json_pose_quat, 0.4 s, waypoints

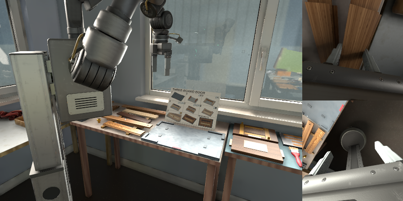R 379 -78 476, 0 0 -100, 0 -100 0, 110. L 254 829 63, 0 0 -100, -58 81 0, 52. Base. Camera 1 -796 593, 40 86 -30, 91 -42 0
{"right": {"position": [0.379, -0.078, 0.476], "rotation": [0.001, 1.000, 0.000, -0.001], "gripper": 0.110}, "left": {"position": [0.254, 0.829, 0.063], "rotation": [0.000, -0.305, 0.952, 0.002], "gripper": 0.052}, "base": [0.000, 0.000, 0.000]}

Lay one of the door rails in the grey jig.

{"right": {"position": [0.378, -0.079, 0.477], "rotation": [0.000, 1.000, 0.000, 0.000]}, "left": {"position": [0.280, 0.769, 0.095], "rotation": [-0.002, -0.162, 0.987, 0.000], "gripper": 0.042}}
